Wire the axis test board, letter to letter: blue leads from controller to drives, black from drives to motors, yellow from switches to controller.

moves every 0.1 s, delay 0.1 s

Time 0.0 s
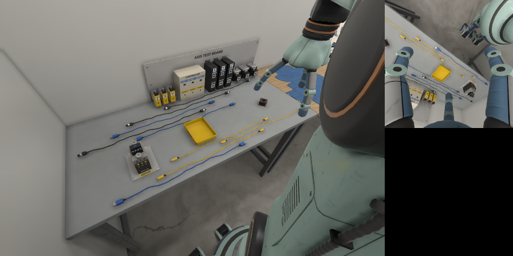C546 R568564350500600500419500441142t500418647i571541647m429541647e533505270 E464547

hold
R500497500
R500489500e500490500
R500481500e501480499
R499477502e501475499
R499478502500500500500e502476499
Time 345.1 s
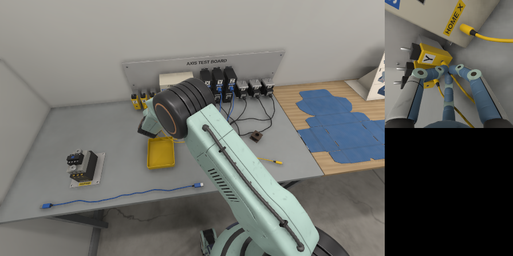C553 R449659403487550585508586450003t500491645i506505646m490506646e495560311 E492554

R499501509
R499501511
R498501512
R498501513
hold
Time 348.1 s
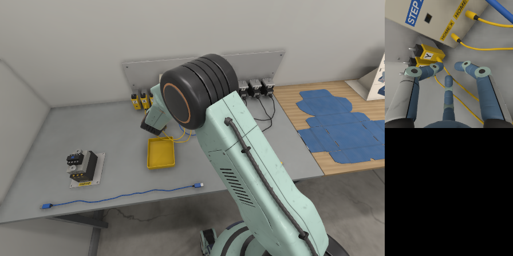C553 R461650389487563576525576441026t500479647i519511647m482510647e505540304 E492554

R542496480496482480500t500508497i490494495m511494495
R537498484497481479500t500503500i497498500m503499500
R532499487497480479500t500511495i486492493m514492493
R528499489497479480500t500498501i502502501m498501501
R526499490498479482500i503502502m497502502
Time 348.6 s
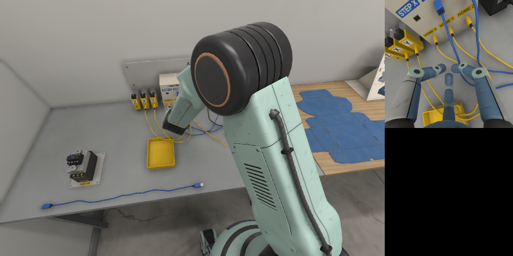C553 R481648380487572568571555455005t500488644i509505643m492505643e517529301 E492554

R525500491498478482500t500495503m493504504
R524500491498478482500
R524500491498478482500
R523499491499478483500
R523499490499477484500
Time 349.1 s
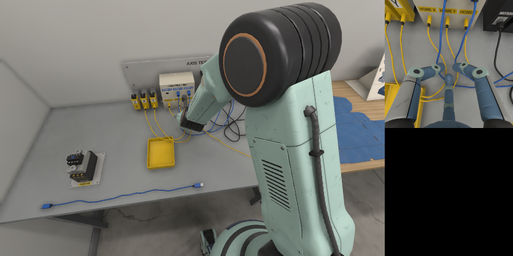C553 R494648374485579560596526490018t500483647i515509646m485509647e525524299 E492554

R524499491498476484500
R525499491498477483500
R524500491499477484500
R523500491499477485500
R524500491499477485500
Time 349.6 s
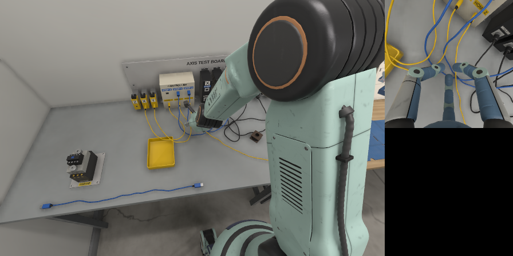C553 R507648369485585551594496534019t500483647i515509646m485509647e533520296 E492554

R524500490498476484500
R524499491498475485500
R524499491498475485500
R525500491498475486500
R524500491498476486500
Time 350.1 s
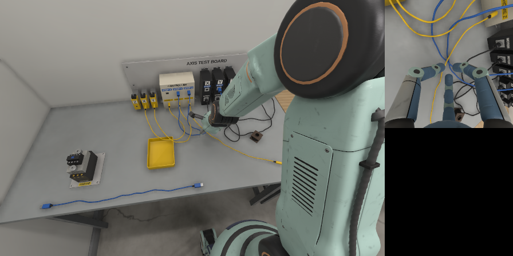C553 R520648363488590542564475572019t500483647i515509646m485509647e539517293 E492554

R525500491498476486500
R525500491497475486500
R525500491497475487500
R525500491497475487500
R524500491496475487500
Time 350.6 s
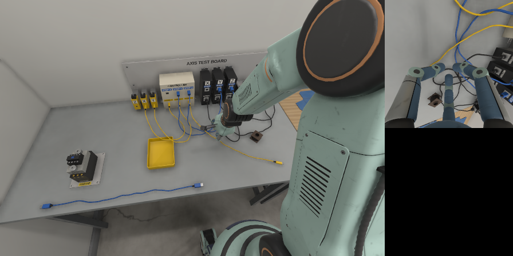C553 R533647358494594533517468593019t500483647i515509646m485509647e544515291 E492554

R523499491496474487500
R523499491496475488500
R523500491495475488500
R523500491494475488500
R523499492494475489500
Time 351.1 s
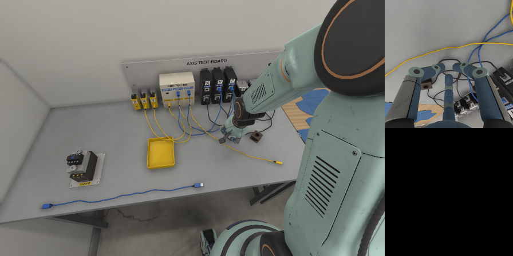C553 R546647352502597524464478591019t500483647i515509647m485509647e547514290 E492554

R522499492494475489500
R522499491493474489500
R522500491493475489500
R524500491492475489500
R526499490491475489500
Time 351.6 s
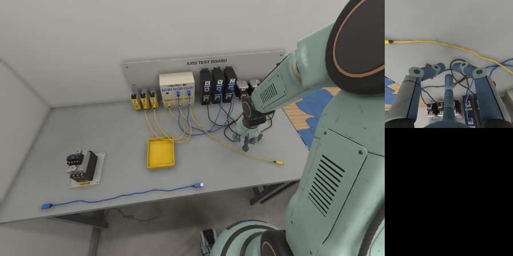C553 R559647347513598514423501564019t500483647i515509647m485509647e550514289 E492554

R528499489490476490500
R534500486489477490500
R541502483487479490500
R548505481487485492500
R551509481489493494500
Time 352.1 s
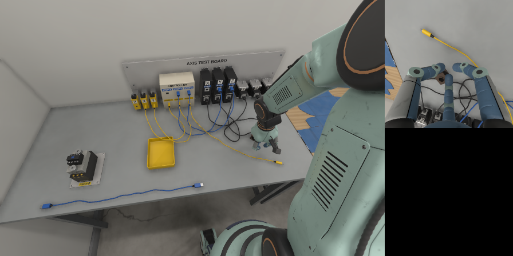C553 R580648338526597500407525526019t500483647i515509647m485509647e555515291 E492554

R543515484493500497500
R531520488496504498500
R518522493498504499500
R507519497
R502511499
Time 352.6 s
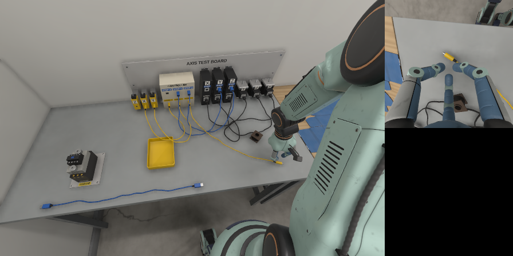C553 R595658332528596492408529526019t500483647i515509647m485509647e562521299 E492554

hold
R500500500
hold
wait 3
R501504496500499500500
R502507493
